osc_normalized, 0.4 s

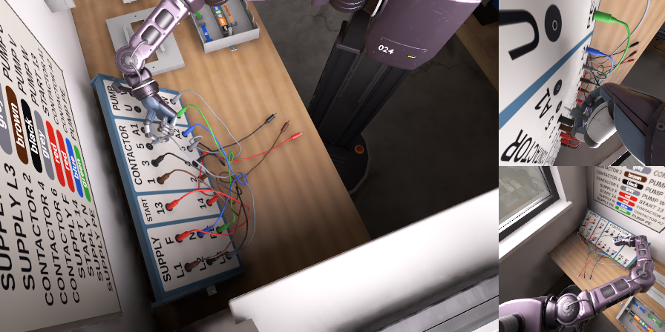R 490 -491 180, 93 27 -26, -37 64 -67, 2, tips 15 28 90, 17 48 92, 5 38 53, -8 37 47, -18 35 43. Base. Camera 750 -201 958, -33 -7 -94, -32 95 4

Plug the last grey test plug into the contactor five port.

[0.016, -0.036, -0.032, -0.068, -0.062, 0.001, 1.00, 0.000, 0.000, 0.000, 0.000, 0.000, 0.000, 0.000, 0.000, 0.000, 0.000, 0.000, 0.000, 0.000, 0.000, 0.000, 0.000, 0.000, 0.000]
